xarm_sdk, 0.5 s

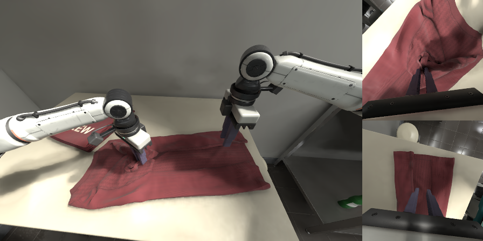R 431 -160 121, 0 0 -100, -100 0 0, 26. L 405 156 31, 0 0 -100, 59 81 0, 14. Base. Head 0 42. Camera 154 0 462, 74 0 -67, 0 -100 0
right.set_servo_cartesian([430.7, -159.9, 120.8, -179.9, 0.1, -90.0])
right.set_gripper_position(172)
left.set_servo_cartesian([405.2, 156.1, 31.4, 180.0, -0.2, 144.0])
left.set_gripper_position(96)
base.move(0.0, 0.0, 0.0)
head.move(0.0, 42.1)

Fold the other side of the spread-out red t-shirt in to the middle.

right.set_servo_cartesian([430.5, -159.8, 121.0, -179.9, 0.1, -90.0])
left.set_gripper_position(40)
base.move(0.1, 0.0, 0.0)
